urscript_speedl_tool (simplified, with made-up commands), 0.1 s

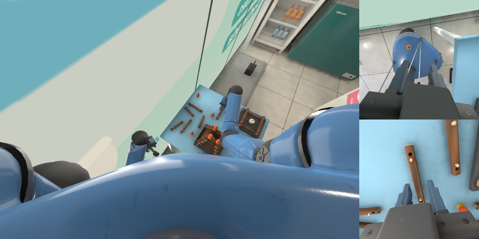R 337 807 452, 0 100 -1, 84 0 -54, 33. L -186 775 156, 0 100 0, 80 0 59, 42. Base. Camera 860, 0 91 42, 100 0 0

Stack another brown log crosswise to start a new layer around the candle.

right: speedl(in_tool([0.000, -0.009, 0.003, 0.00, 0.00, 0.00]), a=5)
right: rq_move(166)
left: speedl(in_tool([0.000, 0.000, 0.000, 0.00, 0.00, 0.00]), a=5)
left: rq_move(141)
set_base([0.000, 0.000, 0.00])
